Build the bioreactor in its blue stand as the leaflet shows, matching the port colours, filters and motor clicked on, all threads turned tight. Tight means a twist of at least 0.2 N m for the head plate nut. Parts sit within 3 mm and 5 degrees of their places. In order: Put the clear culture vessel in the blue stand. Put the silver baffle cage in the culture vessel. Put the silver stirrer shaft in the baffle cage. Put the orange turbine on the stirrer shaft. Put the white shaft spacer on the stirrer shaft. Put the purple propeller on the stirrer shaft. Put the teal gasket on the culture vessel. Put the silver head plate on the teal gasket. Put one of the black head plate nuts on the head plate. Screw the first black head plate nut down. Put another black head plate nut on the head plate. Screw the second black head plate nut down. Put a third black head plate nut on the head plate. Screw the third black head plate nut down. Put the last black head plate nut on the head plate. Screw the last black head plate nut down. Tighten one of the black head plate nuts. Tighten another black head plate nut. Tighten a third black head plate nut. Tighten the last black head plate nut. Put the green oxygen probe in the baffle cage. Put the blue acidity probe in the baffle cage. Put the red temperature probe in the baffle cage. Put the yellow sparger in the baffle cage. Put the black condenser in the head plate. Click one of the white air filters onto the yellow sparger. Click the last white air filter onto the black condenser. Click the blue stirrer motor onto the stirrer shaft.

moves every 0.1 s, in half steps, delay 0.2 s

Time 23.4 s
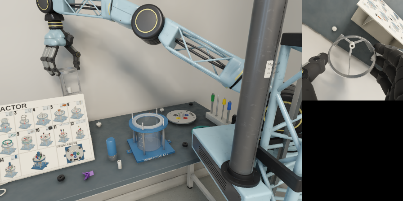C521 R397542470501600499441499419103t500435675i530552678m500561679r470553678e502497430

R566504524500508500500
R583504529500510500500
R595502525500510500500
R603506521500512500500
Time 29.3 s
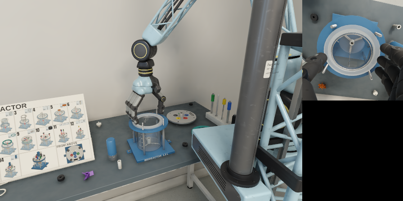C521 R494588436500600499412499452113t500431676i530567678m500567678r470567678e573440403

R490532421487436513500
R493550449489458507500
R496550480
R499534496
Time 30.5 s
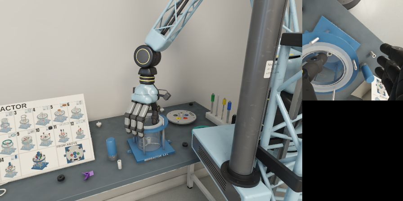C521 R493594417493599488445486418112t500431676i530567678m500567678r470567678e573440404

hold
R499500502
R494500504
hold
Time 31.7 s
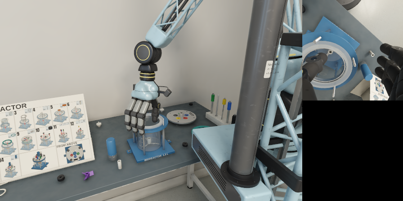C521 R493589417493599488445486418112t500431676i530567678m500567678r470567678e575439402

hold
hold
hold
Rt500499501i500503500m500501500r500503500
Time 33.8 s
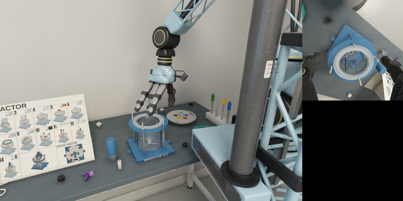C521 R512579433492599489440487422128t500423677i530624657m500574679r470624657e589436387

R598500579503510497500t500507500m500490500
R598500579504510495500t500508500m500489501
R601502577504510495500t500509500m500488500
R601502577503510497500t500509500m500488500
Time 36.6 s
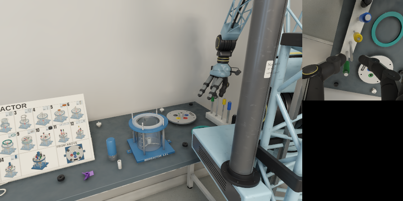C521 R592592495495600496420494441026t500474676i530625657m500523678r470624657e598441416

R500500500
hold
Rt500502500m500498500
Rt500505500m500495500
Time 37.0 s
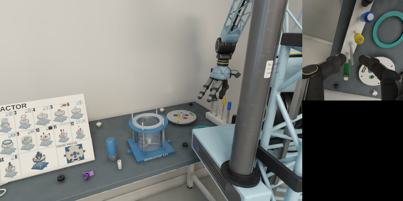C521 R592594495495600496420494441026t500474676i530625657m500523678r470624657e598441418

hold
Rt500505500m500495500
Rt500505500m500495500
Rt500505500m500495500
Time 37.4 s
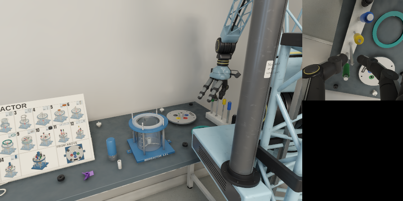C521 R592594495495600496420494441018t500478676i530625657m500519678r470624657e598441418

Rt500505500m500495500
Rt500505500m500495500
Rt500505500m500495500
Rt500505500m500495500
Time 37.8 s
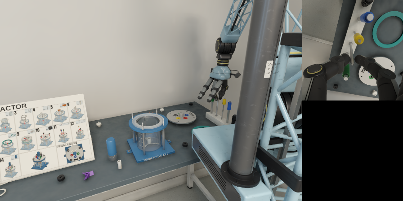C521 R592594495495600496420494441008t500483676i530625657m500514678r470624657e598441418

Rt500506497i500498502m500490495r500499501
Rt500512494i500495505m500479489r500495504
Rt500517491i500493506m500471484r500492506
Ri500492507m500473485r500492506
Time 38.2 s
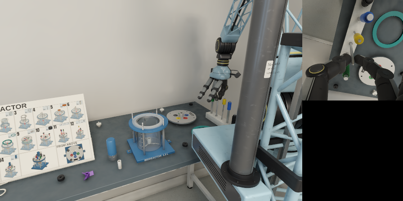C521 R592594495495600496420494441003t500485676i530624657m500512678r470624658e598441418

Rt500518492i500492506m500472486r500492506
Ri500492506r500492505
Rt500517492i500492506r500492505
R500494500i500492505r500492505
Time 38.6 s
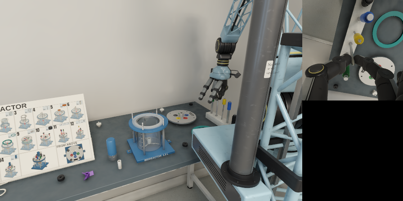C521 R592595495495600496420494441001t500486675i530615665m500511678r470614665e598441418

R500468500i500494504r500492505
R497438497i500497502r500492505
R474418483i500496502r500492504
R445416467i500497501r500492504
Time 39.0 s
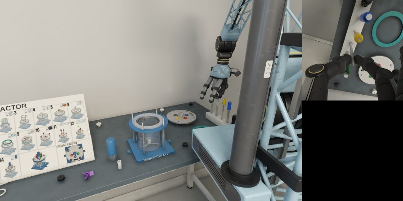C521 R592591495495600496420494441001t500486675i530606671m500511678r470604671e598441416

R417428452
R400444438i500497501m500472485r500496502
R391458433i500495503
R388462432499500502500i500494503
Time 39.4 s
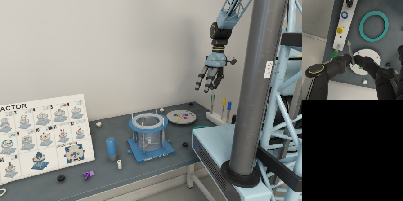C521 R580575488495600497420494441001t500486675i530603673m500511678r470596675e596437400

R387462434
R388462432
R388464432i500498501
R385464433497500503500
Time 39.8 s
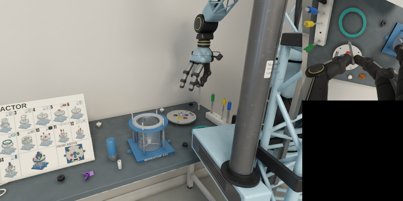C521 R557567474496600497420495441001t500486675i530597676m500511678r470595676e595436386

R385462433
R387462434499500504500
R388464432
R386464431
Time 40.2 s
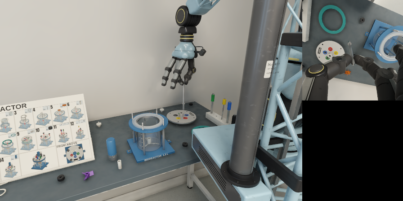C521 R534559460495600497420494441001t500486675i530595676m500511678r470595676e595435378

R385468433
R385480433
R391512435499500504500
R401546442
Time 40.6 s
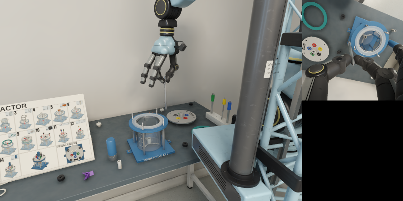C521 R512552446495600497420494441001t500486675i530595676m500511678r470595676e594435377

R434590464
R469616486
R492614498
R500588500
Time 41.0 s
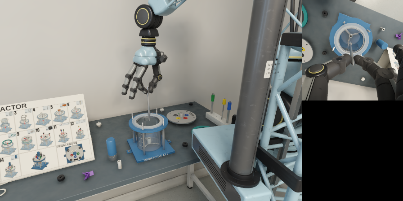C521 R495564436495600497419494441001t500486675i530595676m500511678r470595676e587436387

R500550500
hold
hold
hold
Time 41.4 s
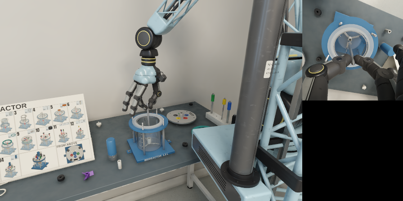C521 R494579436494600497420493441001t500486675i530595676m500511678r470595676e581438399

R502500501
hold
R502500501
hold
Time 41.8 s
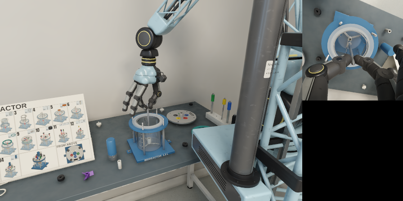C521 R495579436494600497420493441001t500486675i530595676m500511678r470595676e581438399

hold
R502500501
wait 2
R500508500496500501500
R500516500493500502500
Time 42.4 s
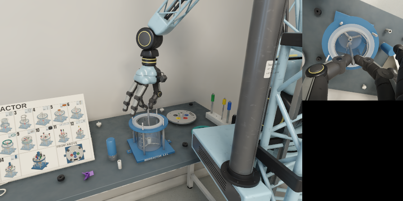C521 R495579436494600497420493441001t500486675i530595676m500511678r470595676e581438399

R500520500
R501516498
R501514498
R502512501
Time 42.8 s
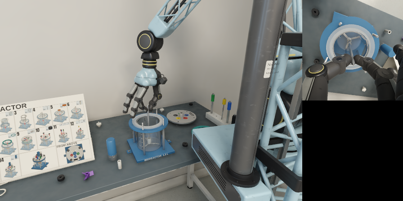C521 R495582436493600494420490441001t500486675i530595676m500511678r470595676e580439401

R502508501
hold
hold
hold
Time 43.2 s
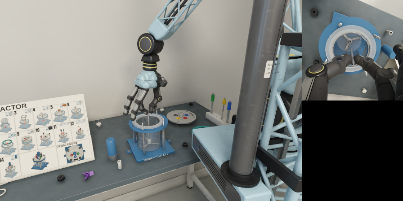C521 R495584436493600494420490441001t500486675i530595676m500511678r470595676e579439403

hold
R498498499
hold
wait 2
R500512500
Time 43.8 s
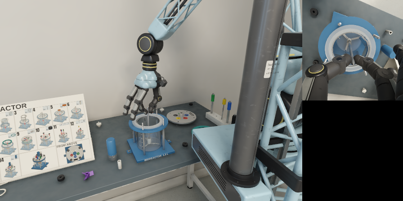C521 R495584436493600494420490441001t500486675i530595676m500511678r470595676e579439403

R500522500
R500528500
R502522501
R503512499
hold
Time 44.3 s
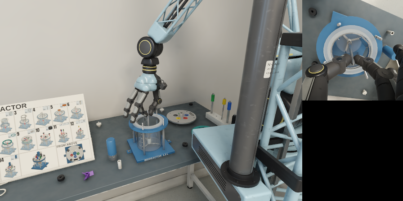C521 R495588436493600494420490441001t500486675i530595676m500511678r470595676e577440406

hold
Rt500513494i500499500m500478489
Rt500504498i500499500m500492497
Rt500499500i500501500m500501500
Ri500501500
hold
Rt500499500m500500499
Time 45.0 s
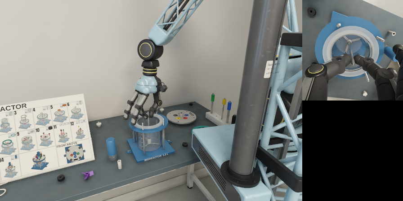C521 R495590436493600494420490441005t500485675i530595676m500513678r470595676e576440407

Rt500497500m500502500
Rt500492500i500509495m500507500r500510495
Rt500492500i500516491m500508500r500517491
Rt500495500i500521487m500506500r500520488
Ri500519487m500502500r500516489
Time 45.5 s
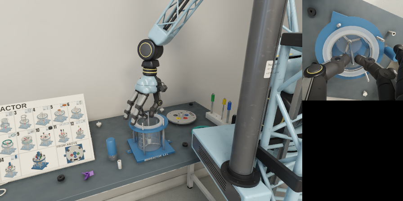C521 R495590436493600494420490441010t500482676i530597676m500515678r470596676e576440407

Ri500513490r500514490
Ri500509493r500510492
hold
Rr500503497
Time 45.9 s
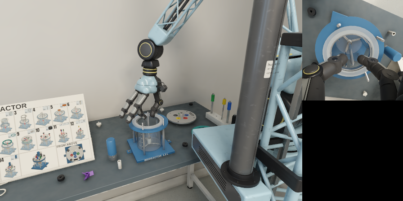C521 R495590436493600494420490441020t500477676i530619662m500521678r470618662e576440407

Ri500501499
Ri500501499
hold
hold
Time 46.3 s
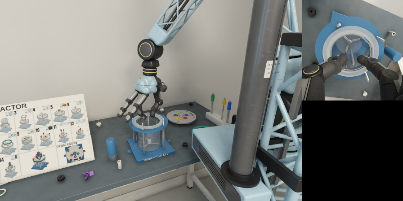C521 R495590436493600494420490441020t500477676i530624658m500520678r470624657e576440407

hold
hold
R500482500
R500464500
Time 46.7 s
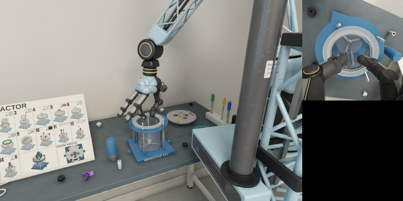C521 R495590436493600494420490441020t500477676i530625657m500520678r470624657e576440407

R500454500
R500458500
R500476500
R500490500
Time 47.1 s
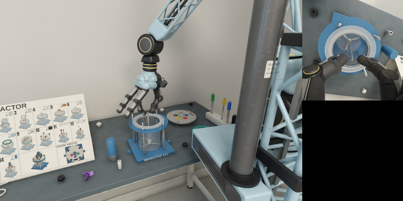C521 R495584436492600494420490441020t500477676i530625657m500520678r470624657e579439402

hold
hold
hold
Rt500498502m500503501
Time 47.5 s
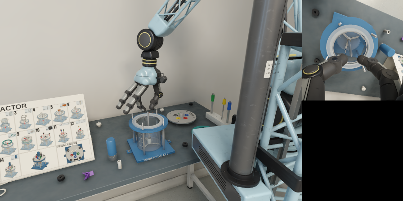C521 R495581436493600494420490441020t500477676i530625657m500520678r470624657e580438400

Rt500482506m500518505
Rt500457507m500543506
Rt500439501m500558501
Rt500444495m500553495
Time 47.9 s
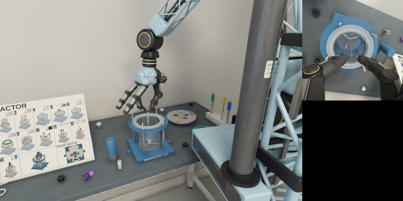C521 R495581436493600494420490441027t500474677i530625657m500525680r470624657e580438400

hold
hold
Rt500492497
Rt500497498m500502499
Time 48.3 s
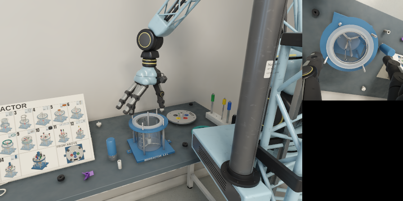C521 R495581436493600494420490441148t500414679i530625657m500585680r470624657e580438400

R502502513500496500500t500502499m500498499
R503506541501486498500t500506500m500494500
R505510575501476498500t500509500m500491500
R506514605503468499500t500510500m500490500
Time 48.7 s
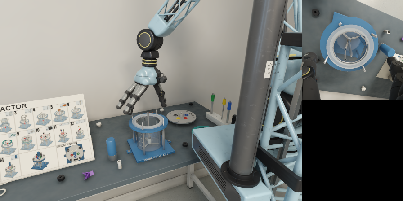C521 R495581437493600494420491440152t500408676i530625657m500589678r470624657e580438401

R509516621503462499500t500510500m500489500
R510516625503460497500t500508499m500489499
R508516625503460497500t500507499m500489499
R508516623505460497500t500506499m500489500
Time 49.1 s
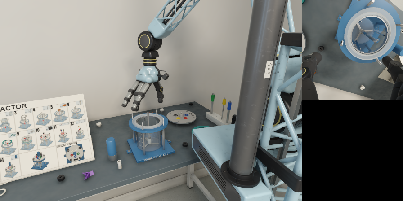C521 R496583456495600493435492425134t500420677i530625657m500577678r470624657e577442414

R508518623504462499500t500506499m500489500
R508520623504462499500t500507500m500489501
R506526622504462499500t500508500m500489500
R506536618506464500500t500509500m500488500
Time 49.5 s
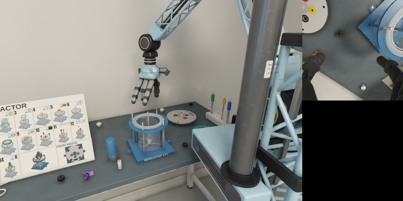C521 R498587481498600494459494409113t500427676i530625657m500564678r470624657e575449432

R502552610506470500500t500509500m500488498
R497572598504476499500t500509500m500488493
R493590580504482499500t500509500m500489488
R491606558t500510500m500489485
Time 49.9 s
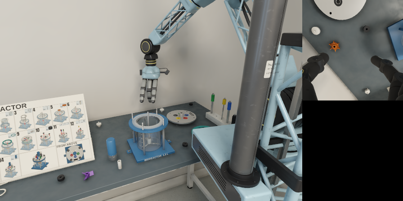C521 R499594505500600496483496402091t500436676i530625657m500550678r470624657e574459450

R488604538t500510500m500490488
R487590525502500501500t500510498m500496493
R491560514t500510493m500497498
R496526505t500511488
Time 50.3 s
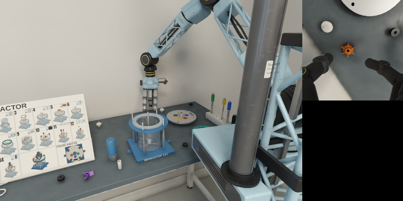C521 R497614519501600496491497400065t500446676i530625657m500535662r470624657e569474465

Rt500511484
R501500498t500510488
Rt500508498i500498502m500491497r500498502
R500500500t500496505i500500499m500500499r500501500
